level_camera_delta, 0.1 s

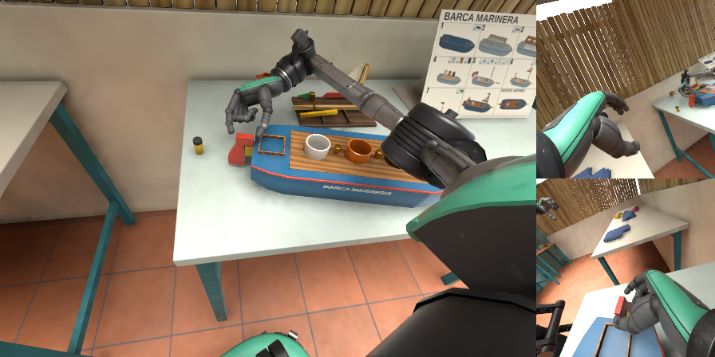R -21 354 425, -12 56 -82, -99 2 16, 29, tips 15 16 124, 15 77 125, 6 43 74, -10 41 64, -22 40 58. L -507 117 -39, 34 74 58, -3 62 -78, 61, tips 15 -9 124, 23 -84 125, 7 -84 125, -10 -40 66, -21 -39 59. Base. Head -32 43. Camera 461, 6 77 63, 100 -8 0

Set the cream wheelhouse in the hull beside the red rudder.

R501481509500500500499t500501500i500500500m500500501r500500501l500500500 L500500500500500500501t500500500i500501500m500500500r500500499l500500500 B500500500 E501500
